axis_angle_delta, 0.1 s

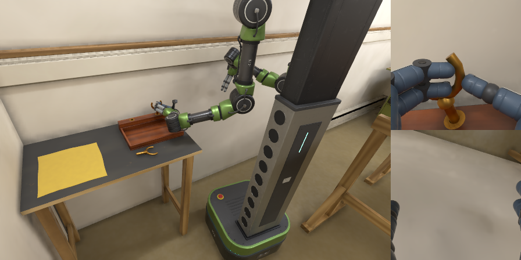R 494 -8 957, 12 2 -99, -50 86 -5, 126, tips 0 -75 146, 12 74 147, -12 74 147. L 405 499 928, 94 33 6, 32 -87 -38, 7, tips 0 14 127, 12 -9 129, -12 -11 130. Base. Camera -682 760 1526, 75 -34 -57, -37 -92 7

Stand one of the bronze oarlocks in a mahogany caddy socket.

right position: 0.0 0.0 0.0; rotation: 0.28 -0.96 0.02 0.1
left position: -0.1 -0.1 -2.1; rotation: 0.00 0.98 -0.21 0.2; gripper: 0.0; thumb: 0.0 -0.8 -0.5; index: 0.0 0.9 -0.5; middle: 0.0 0.6 -0.4
base: 0.0 0.0 0.0
